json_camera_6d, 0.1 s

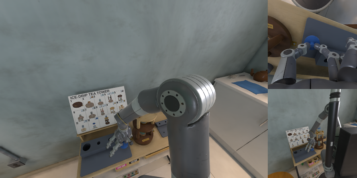R -76 397 700, -5 83 56, -83 27 -48, 10, tips 0 -19 176, 30 112 167, 0 15 178, -30 112 167. Base. Camera 811, 0 -81 -58
{"arm": {"position": [-0.076, 0.397, 0.700], "rotation": [0.552, 0.487, -0.677, -0.833, 0.274, -0.481], "gripper": 0.010, "thumb": [0.000, -0.019, 0.176], "index": [0.030, 0.112, 0.167], "middle": [0.000, 0.015, 0.178], "ring": [-0.030, 0.112, 0.167]}, "base": [0.000, 0.000, 0.000]}

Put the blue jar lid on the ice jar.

{"arm": {"position": [-0.075, 0.358, 0.672], "rotation": [0.529, 0.495, -0.689, -0.847, 0.260, -0.464], "gripper": 0.000, "thumb": [0.000, -0.010, 0.172], "index": [0.030, 0.104, 0.172], "middle": [0.000, -0.001, 0.171], "ring": [-0.030, 0.104, 0.172]}, "base": [0.000, 0.000, 0.000]}
